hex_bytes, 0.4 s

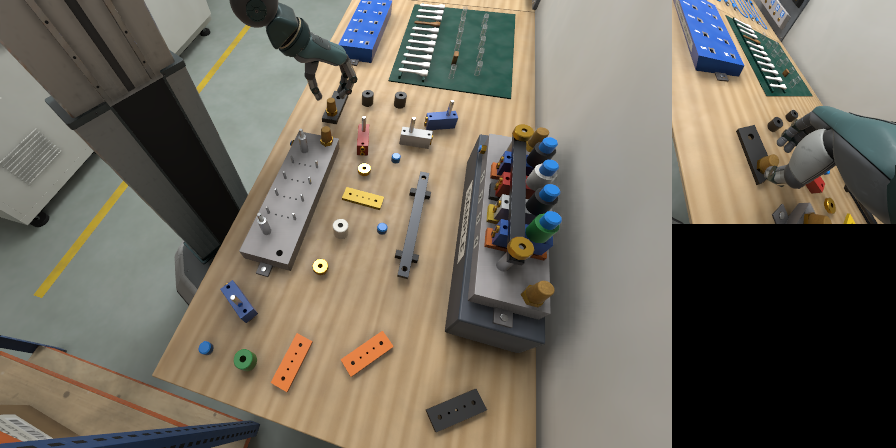R -35 457 604, 0 100 0, 97 0 23, 35, tips 15 22 125, 21 72 126, 4 72 125. Base. Camera 524, -4 86 50, 100 5 0

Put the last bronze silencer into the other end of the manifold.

80280493E800800800A3D800800800800800800800800800800800800
